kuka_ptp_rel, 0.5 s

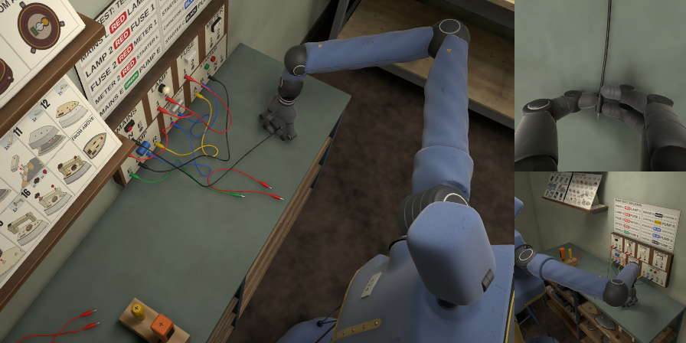R joints 115 85 -130 112 -69 0 139, 558 -609 2, 5 10 -99, 92 -40 1, 5, tips 0 -15 158, 15 10 160, -15 14 158. Torso joints 681. Base. Camera 353 367 1489, 12 -47 -87, -92 -37 7

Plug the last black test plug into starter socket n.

PTP_REL {A1 1.40, A2 0.81, A3 2.06, A4 0.86, A5 -3.34, A6 0.77, A7 0.45}
GRIP(0.0)
SET_thumb({thumb_x 0.0, thumb_y 1.2, thumb_z 0.0})
SET_index({index_x 0.0, index_y -1.1, index_z 0.1})
